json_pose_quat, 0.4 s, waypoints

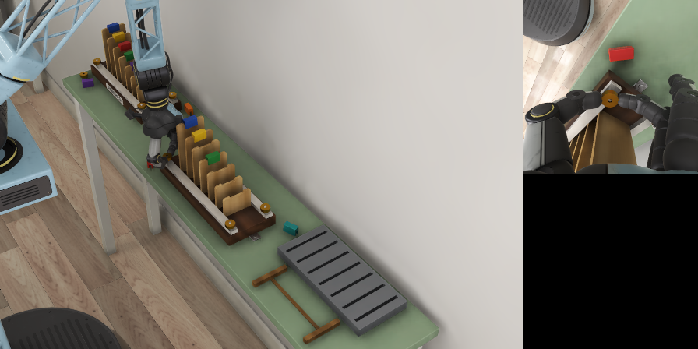R 523 65 49, 5 -6 -100, 78 63 0, 22, tips 0 -25 157, 30 100 175, 0 20 159, -30 105 172. Base. Camera -60 -1420 1284, 40 66 -63, 86 -51 0
{"arm": {"position": [0.523, 0.065, 0.049], "rotation": [0.034, 0.430, 0.902, -0.014], "gripper": 0.022, "thumb": [0.000, -0.025, 0.157], "index": [0.030, 0.100, 0.175], "middle": [0.000, 0.020, 0.159], "ring": [-0.030, 0.105, 0.172]}, "base": [0.000, 0.000, 0.000]}

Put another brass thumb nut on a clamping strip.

{"arm": {"position": [0.522, 0.066, 0.049], "rotation": [0.035, 0.430, 0.902, -0.015], "gripper": 0.032, "thumb": [0.000, -0.031, 0.157], "index": [0.030, 0.102, 0.174], "middle": [0.000, 0.026, 0.160], "ring": [-0.030, 0.106, 0.172]}}
